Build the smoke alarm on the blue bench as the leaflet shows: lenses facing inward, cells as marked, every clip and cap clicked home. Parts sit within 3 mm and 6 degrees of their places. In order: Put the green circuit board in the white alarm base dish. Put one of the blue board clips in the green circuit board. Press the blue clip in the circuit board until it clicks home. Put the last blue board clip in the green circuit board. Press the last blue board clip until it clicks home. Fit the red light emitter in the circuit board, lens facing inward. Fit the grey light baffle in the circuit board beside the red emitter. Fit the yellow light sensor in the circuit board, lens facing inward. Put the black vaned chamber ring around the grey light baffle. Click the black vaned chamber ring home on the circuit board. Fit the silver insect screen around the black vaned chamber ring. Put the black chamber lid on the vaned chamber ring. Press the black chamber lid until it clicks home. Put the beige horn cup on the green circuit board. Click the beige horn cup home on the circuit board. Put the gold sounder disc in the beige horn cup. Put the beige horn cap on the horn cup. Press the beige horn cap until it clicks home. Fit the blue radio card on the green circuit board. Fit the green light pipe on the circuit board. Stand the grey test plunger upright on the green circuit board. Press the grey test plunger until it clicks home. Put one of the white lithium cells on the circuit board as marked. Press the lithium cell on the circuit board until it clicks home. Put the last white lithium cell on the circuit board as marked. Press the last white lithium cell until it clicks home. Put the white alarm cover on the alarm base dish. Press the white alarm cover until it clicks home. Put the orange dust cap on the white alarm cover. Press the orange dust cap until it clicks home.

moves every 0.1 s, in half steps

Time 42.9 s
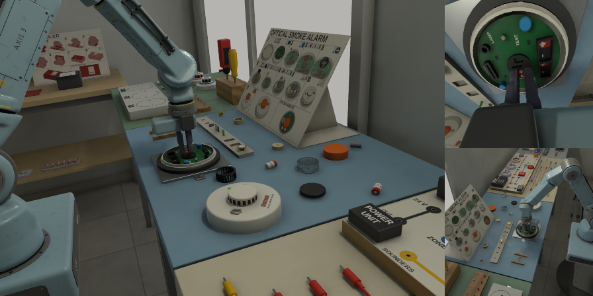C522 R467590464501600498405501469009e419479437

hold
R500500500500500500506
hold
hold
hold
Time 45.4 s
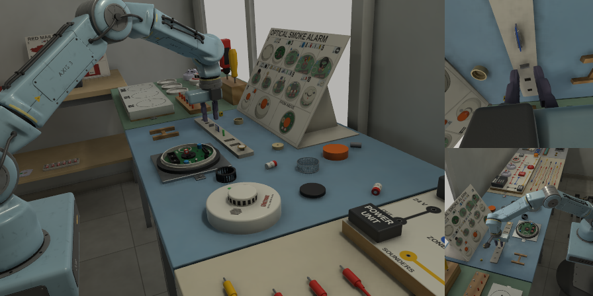C522 R484589520501600500407501464023e430508466

hold
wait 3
R500510500
R500520500
R500524500498498499500
R498520499
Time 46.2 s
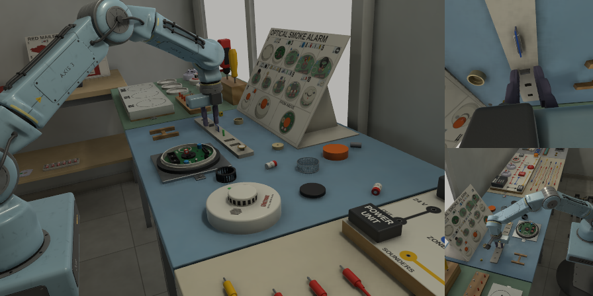C522 R484593520501600500407501463023e430510467

R498510499500500500500
R500504500
R500502500
R500502500500500500489
hold
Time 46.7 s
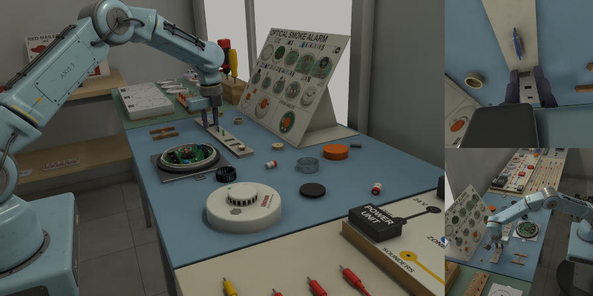C522 R484594520501600500407501464020e430510467

hold
hold
R500500500500500500494
hold
hold
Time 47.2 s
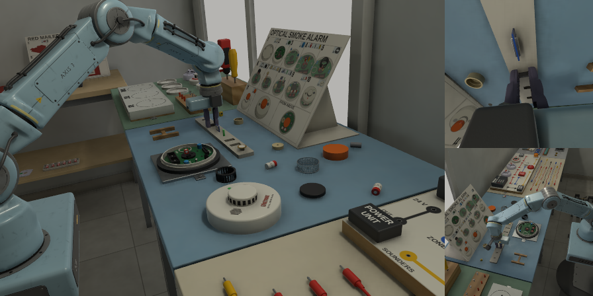C522 R484594520501600500407501464015e430510467

hold
R498486499
R497470493
R494454471e492458470
R488448445500502500500
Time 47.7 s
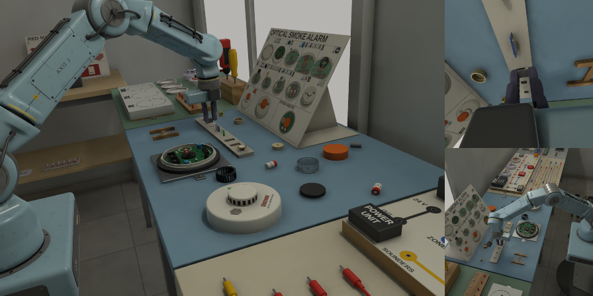C522 R483587516501600500407501464015e429505464

R482458418
R477478402500502500500
R477492395
R475496394499502502500
R476496397499504502500
